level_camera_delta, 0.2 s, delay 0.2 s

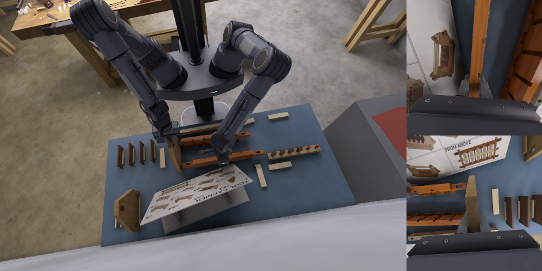R -229 790 332, 2 98 -21, -99 -1 -15, 18. L -1 893 282, 0 100 1, -14 -1 99, 20. Base. Camera 947, -9 90 42, 99 10 0

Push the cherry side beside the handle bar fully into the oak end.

R500500500501500500482 L493502499500500499480 B500500500
